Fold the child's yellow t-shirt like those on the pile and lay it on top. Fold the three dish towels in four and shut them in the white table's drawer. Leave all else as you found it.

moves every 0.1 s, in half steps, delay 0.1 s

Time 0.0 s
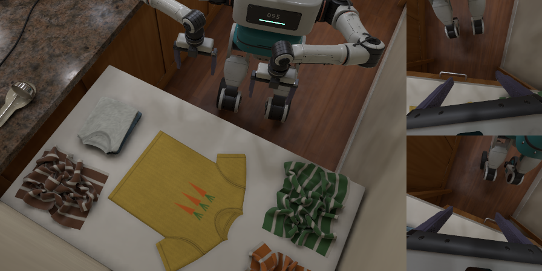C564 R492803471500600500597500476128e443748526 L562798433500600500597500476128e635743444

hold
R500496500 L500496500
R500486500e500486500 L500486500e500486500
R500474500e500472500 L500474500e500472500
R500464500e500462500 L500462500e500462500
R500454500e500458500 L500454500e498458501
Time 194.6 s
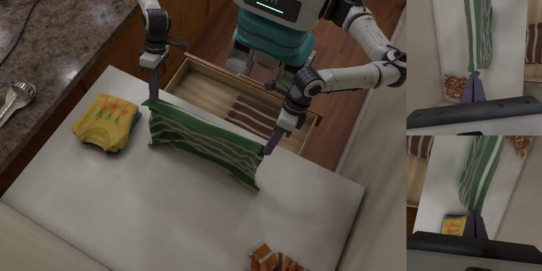C564 R460763413489591460471459414002e447720511 L549759364473591469537539584002e637716407

R521534542509500495500 L522538539509500495500
R521536542507500496500 L523538541509500495500
R523536541507500496500 L523538541509502495500
R522536539509500495500 L522538539509500495500
R520538540509500495500 L522536539507500496500
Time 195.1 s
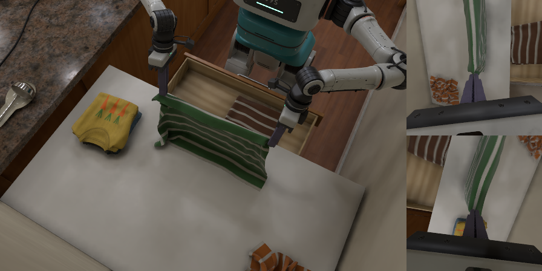C564 R466773425493594466470466411002e445723517 L555770375477594476539531587002e644720408

R520538538509500495500 L522538537507500496500
R520536538510500497500 L522538537509500495500
R522538537510500497500 L520538538509500495500
R520540538507500496500 L522538537507500496500e516506506
R520538538507500496500e494510516 L521538535507500496500
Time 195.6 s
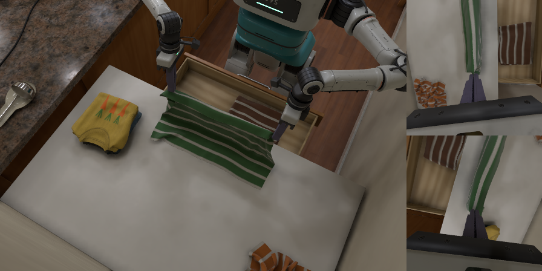C564 R473783435497597474468474409002e443728521 L561781386481597483540523589002e649724409

R520538538507500496500e497506511 L519536536507500496500
R519538536509500495500 L522538537509500495500
R520538538509500495500 L522538537509500495500
R519536536507500496500 L519538536507500496500
R514528527506500498500 L514528527506500498500
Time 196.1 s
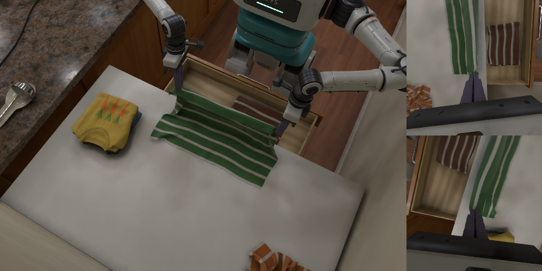C564 R478794446501598481468482407002e442731525 L567791396484598490541516590002e653727410

R510518518504500499500 L510518518504500499500
R505510509
L502502501
hold
hold
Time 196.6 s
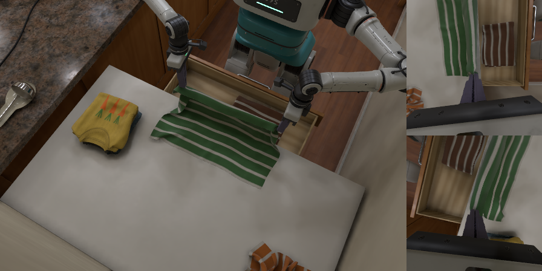C564 R480798449502598483467484407002e441732526 L569795399485599492541514590002e654728410

L500500500
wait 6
R497512497499502498500 L496510495
R491524492497504497500 L491522490
R487530485497504497500 L487530483498500501500
R485530479495502497500 L484532476496500501500
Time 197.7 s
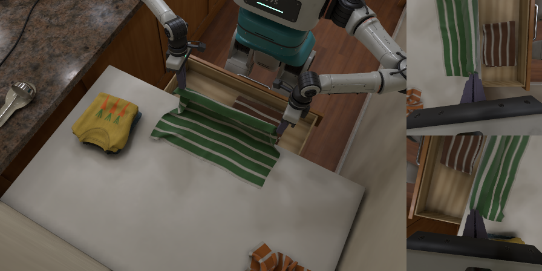C564 R479801447503598481465483408002e441734526 L567798398485599492541513590002e652730409

R483526472494502500500 L482526468494498502500
R479520467492502502500 L480520460493498504500
R479516465493500504500 L477518459493500504500
R481516464493500504500 L477520459493500504500
R481520464493500504500 L480522460493500504500
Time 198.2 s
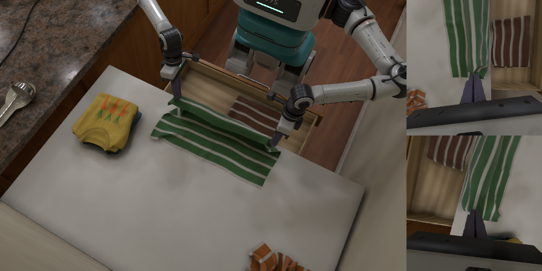C564 R474807439502597475465478409002e442737524 L562805388483598487540519590002e647733407

R479522465495500504500 L480524462493500504500
R479524467495500504500 L481528464493500504500
R482526468493500504500e504508486 L481530466495500504500
R483526470493500504500e506504484 L484530467495500504500e483508493
R483528470495500504500 L484530467493500504500
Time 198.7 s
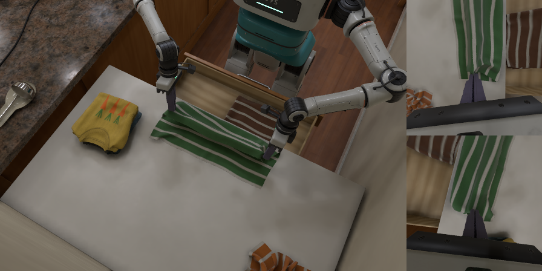C564 R468814429499595470466472410002e443740519 L556813378480596482539525588002e642736406

R483528472495500504500 L482532468492500502500
R484530474495500504500 L483536470494500502500
R484532474495502504500 L485536471495500504500
R486532475495502504500 L488536474495500504500
R490524482494500502500 L492528481495500504500
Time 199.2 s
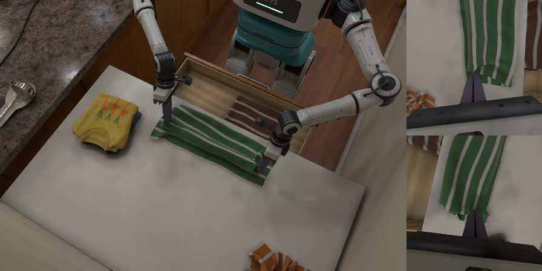C564 R464823421496594466466467412002e445744514 L551822369477595477539531587002e637741405

R493514490 L494518487
R497508497 L498508494
L499502498
L500500500
hold
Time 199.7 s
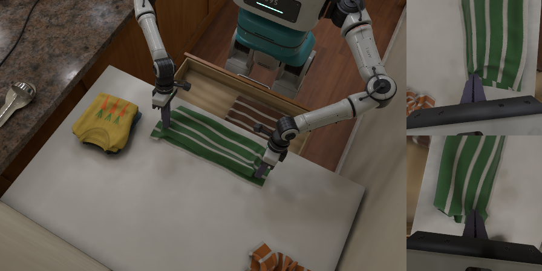C564 R463826419496593464467465413002e445745514 L550826367476594475538533586002e636742405

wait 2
R497500497 L499502496
R495502491 L495504491
R492506488 L492506488
R492508488499500502500 L492506488498500499500
R493506490 L495506489
R496504493 L498506492
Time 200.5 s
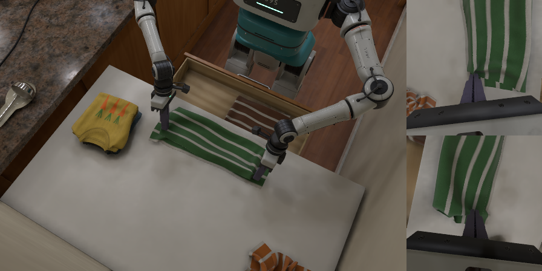C564 R461827417495593464467464413002e446746512 L548827365476594474539533586002e633743404

hold
hold
R498500501
hold
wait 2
R500500500500500500532 L500500500500498500532
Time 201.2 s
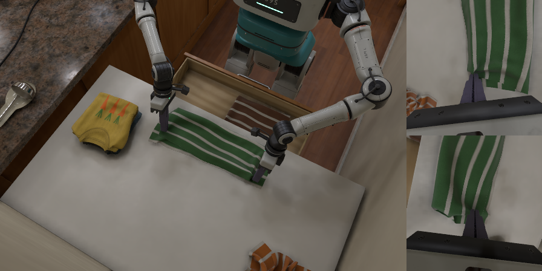C564 R461827416495593463467464413002e447746512 L548827364476594474539533586002e633743404

hold
hold
hold
hold
hold
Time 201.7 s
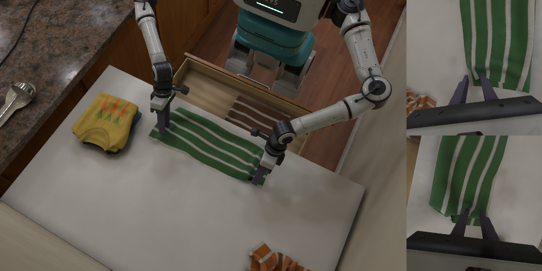C564 R461827416495593463467464413034e446746512 L548827364476594474538533586034e633743404

hold
hold
R500476500501502498528 L502476499500506500528
R501452502503506497500 L502450501499512498500
R502442501503512495500 L506442505499516496500
R504450501502518493500 L504448507498520494500
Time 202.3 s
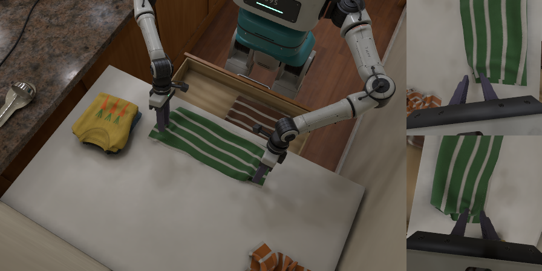C564 R461819417496594465462466414034e446743512 L549819364476594475545533583034e635740404

R505462496503526491500 L502460512497526490500
R508474493503534491500 L499474517497530489500
R513482488503536491500 L496482522495530491500
R516484485503534491500 L495486526495530491500
R520486483503534491500 L493486531495530489500
